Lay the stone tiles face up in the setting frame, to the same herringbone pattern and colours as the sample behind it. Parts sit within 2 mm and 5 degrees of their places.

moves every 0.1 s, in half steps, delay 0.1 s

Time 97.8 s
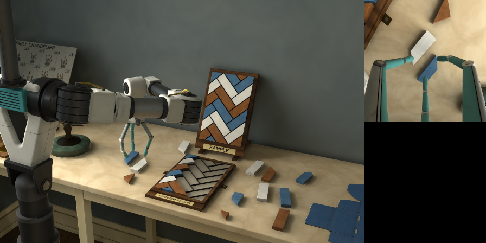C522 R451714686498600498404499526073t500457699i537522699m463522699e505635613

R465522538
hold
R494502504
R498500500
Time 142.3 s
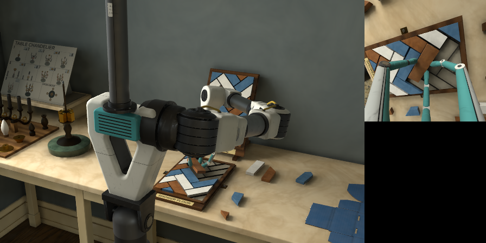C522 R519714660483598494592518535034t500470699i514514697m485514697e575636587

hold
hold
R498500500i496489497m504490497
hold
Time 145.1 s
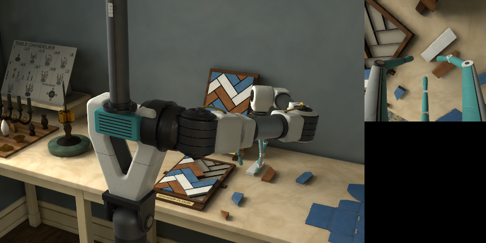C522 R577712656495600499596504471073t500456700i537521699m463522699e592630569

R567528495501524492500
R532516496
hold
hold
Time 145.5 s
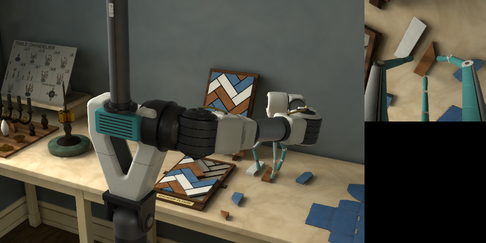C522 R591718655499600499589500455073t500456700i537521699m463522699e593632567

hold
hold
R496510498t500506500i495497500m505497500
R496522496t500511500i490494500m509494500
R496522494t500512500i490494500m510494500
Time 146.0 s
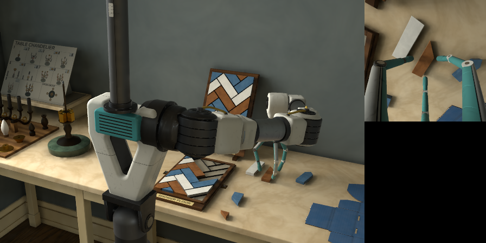C522 R592718655500600500589500455071t500458700i536521699m464521699e594632567

R498510496502500500500t500512500i490494500m510494500
Rt500512500i490494500m510494500
Rt500503499i498498499m502498499
Rt500508497i493494497m506494497
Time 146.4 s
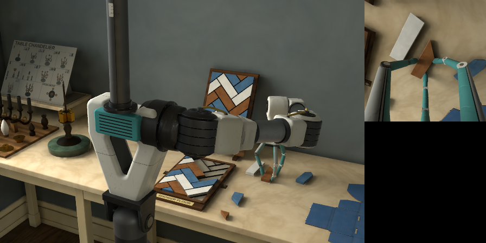C522 R592721654500600500589500455045t500470701i524516700m475516700e594633566

Rt500513495i488489495m512489495
R496498500t500515496i487489496m513489496
Ri490489497m510490497
Rt500514496i494489497m506490497
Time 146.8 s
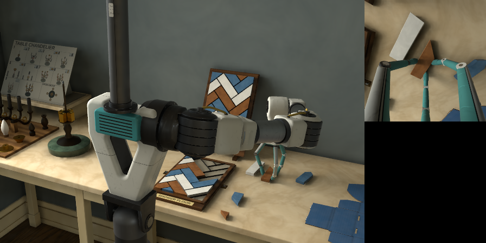C522 R592721654500600500589500455039t500470699i519514698m480514698e594633566

Ri496488497m504489497
hold
Rt500514497m503489498
R498490498i490492497m509492497
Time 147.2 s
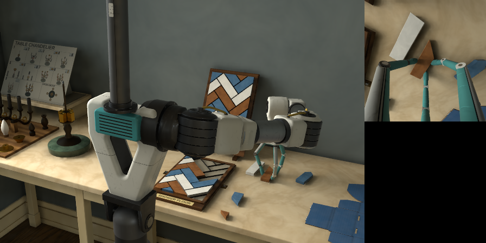C522 R592721654500600500589500455038t500470699i519513698m481513697e594634566

R496480498
R490458497500502500500
R478440496498506500500i495491497
R443436490496518498500
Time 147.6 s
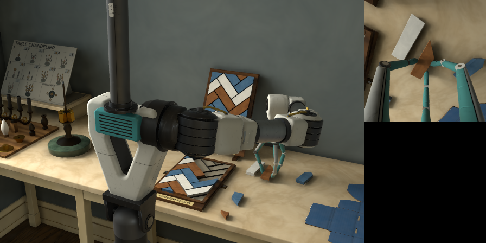C522 R591718654500600500589500454035t500470699i516514698m483514697e594632565

R407446481492530495500i496490497m505490497
R379464475490540495500e491482519
R368480472490544493500i493492498m507492498
R362492472488546493500
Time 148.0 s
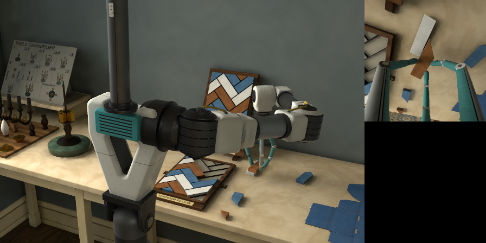C522 R577710651502600496580496440035t500470699i516514697m484514697e594628567

R362496472488546493500
R362496472490548493500
R362498470491548491500
R362502470491548491500
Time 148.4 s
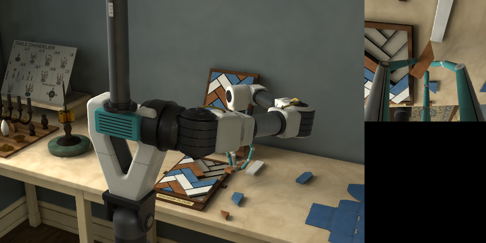C522 R554710647504599490561490421035t500470699i515514698m485514697e590628573

R368506472491544489500
R389508478493536491500
R419508482494526494500
R453504489498516498500
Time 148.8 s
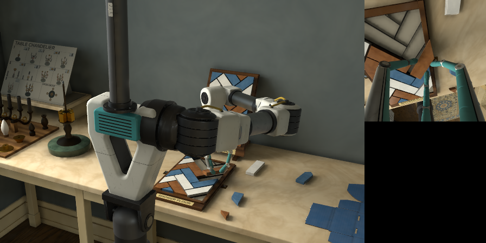C522 R534711642506598484540483410034t500470699i515514698m485514697e582631582

hold
hold
hold
hold
R500508498500500498500
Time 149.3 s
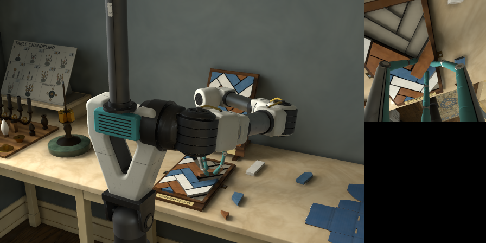C522 R530712641506598483535482408034t500470699i515514698m485514697e580632584

R500520496502500498500
R500526496
R498524498502500498500
hold
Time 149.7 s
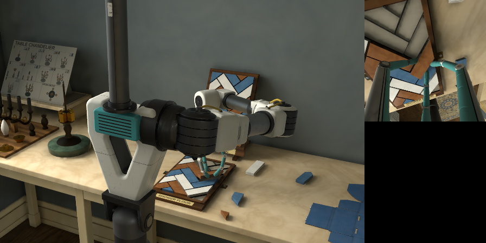C522 R530714641506598484535482408034t500470699i515514698m485514697e580633583

hold
hold
hold
Rt500511498i496493498m504494498
Rt500504499i499498499m501498499
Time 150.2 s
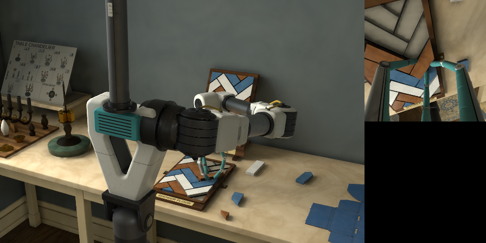C522 R531717641507598484535483408034t500470699i515514698m485514697e580634583

Rt500499500i501500500m499500500
Rt500499500i501501500m499500500
Rt500499500i502501500m498501500
R498494500t500498500i502501500m497501500
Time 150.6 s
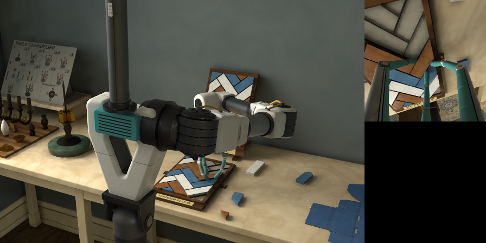C522 R530717641507598484535483408038t500468699i516515698m484515697e580634583

R498486498t500493500i510504501m490504501
R498478500t500488500i517506501m484506501
R504470502500498500500t500489500i517506501m484506501
R517468511502492502500t500495500i511503501m490503501
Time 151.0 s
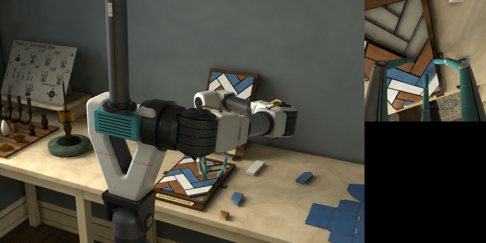C522 R531714641507598484535483408063t500458699i530520699m470520698e580633583

R552474530504480504500t500501501m495501501
R587484550505466508500
R614492564507456511500t500501500
R627498571509450511500
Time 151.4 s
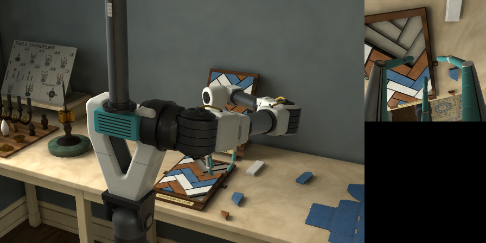C522 R540711647506599487547486413073t500457700i537522699m463522699e582630582

R631498574511448509500
R633500574513448509500
R631512576513448509500
R627528571514450507500
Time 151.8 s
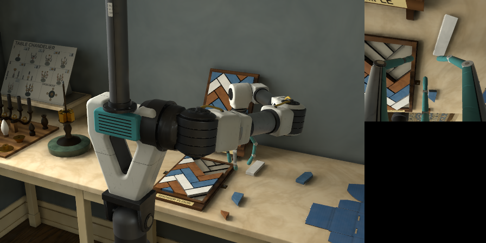C522 R562711660502600494571494430073t500457699i537522699m463522699e585629579

R602536558510458505500
R573534541508468501500
R540522523
hold
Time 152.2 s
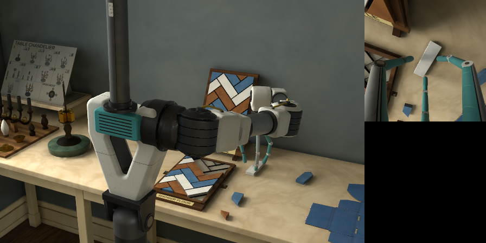C522 R579717669499600499585500447073t500457699i537522699m463522699e582631581

hold
hold
hold
R498510498t500503500i498498500m502498500
R498520498t500508500i493496500m507496500
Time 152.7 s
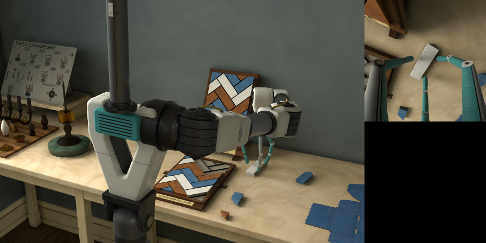C522 R580718670500600500586500449073t500457699i537522699m463522699e582632582

R496520498t500512500i490494500m510494500
Rt500512500i490494500m510494500
Rt500512500i490494500m510494500
Rt500502500i499499500m501499500
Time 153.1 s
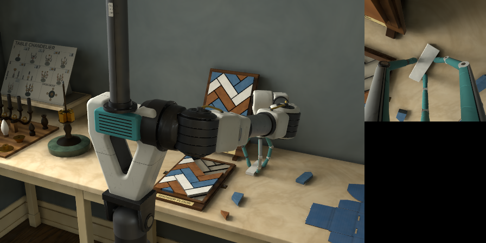C522 R580721670500600500586500449050t500469699i528516700m472516700e581633582

Rt500505498i495496498m505496498
Rt500511497i489491496m511491496
Rt500514496i485489495m515489495
Rt500514496i489489496m511489496
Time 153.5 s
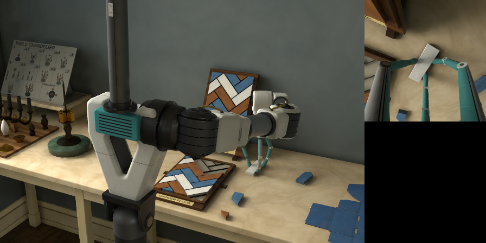C522 R580721670500600500586500449043t500471699i523515699m477515699e581633582

Rt500517496i492488497m508488497
Rt500516496i489490496m511490496
hold
hold
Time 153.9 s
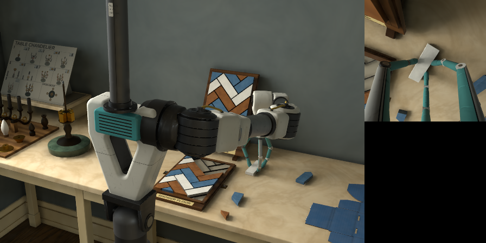C522 R580721670500600500586500449036t500471699i517514698m483514697e581634582

R498490498
R496482498
R488460497500496502500
R473442492500490502500
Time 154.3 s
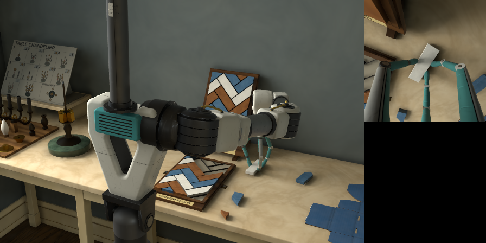C522 R580720670500600500586500449034t500471699i515514697m485514697e581633582

R431436483500472506500i493489497m507489497
R388446474499454510500
R358466474497440512500
R349482481497434514500
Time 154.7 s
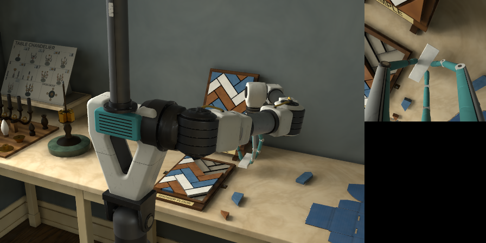C522 R571712668497600500592502461034t500471699i515514697m485514697e584630580

R348492495499432516500
R353496505501432516500
R358504520501432516500
R367508531503434516500i494488497m506488497
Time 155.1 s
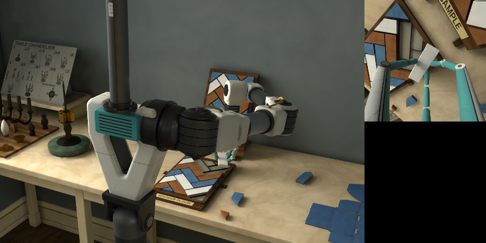C522 R543710667489599496599511503034t500471699i515514697m485514697e580631584

R395512533503446514500
R426512527503462512500
R459506515504478506500i492490497m508490497
hold
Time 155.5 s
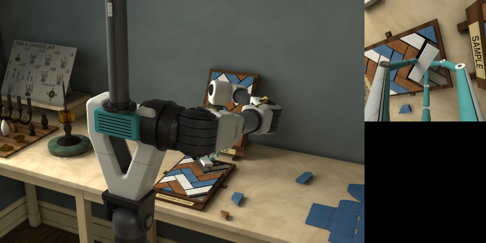C522 R527712672484598493594518530034t500470699i515514697m485514697e569634592

hold
hold
hold
R496508500
R494518500
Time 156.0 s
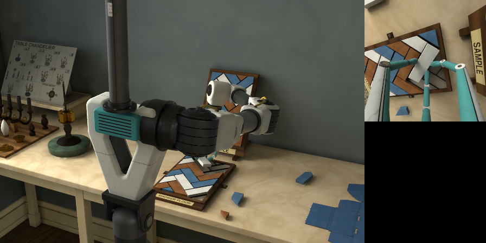C522 R525713673483598494592518535034t500471699i515514697m485514697e568635593

R494524500
R496522500
hold
hold
